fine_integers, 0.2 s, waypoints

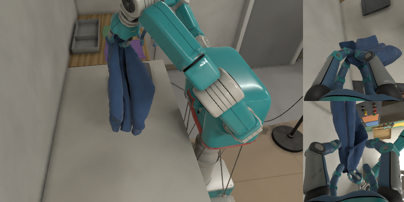R 331 -153 457, 30 85 -44, -51 53 68, 66, tips 0 -40 123, 39 0 123, 0 39 123, -39 0 123. L 453 75 594, 29 -57 -77, -89 -46 1, 3, tips 0 7 124, 9 0 124, 0 -10 125, -11 0 124. Base. Camera 444 736 946, -11 -72 -69, -99 15 0
33127,-15265,45683,-4259,22551,12331,6572,0,-3978,12295,3934,0,12330,0,3934,12330,-3933,0,12330,45338,7466,59400,22741,-13690,8151,313,0,690,12428,919,0,12435,0,-964,12463,-1079,0,12414,0,0,0

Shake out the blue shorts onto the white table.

33340,-13537,46308,-4711,22010,12959,6636,0,-4002,12299,4012,0,12327,0,4011,12327,-4011,0,12327,44971,7491,59362,21739,-14824,7771,46,0,-2486,9781,-3077,0,8511,0,3030,8574,2940,0,8582,0,0,0
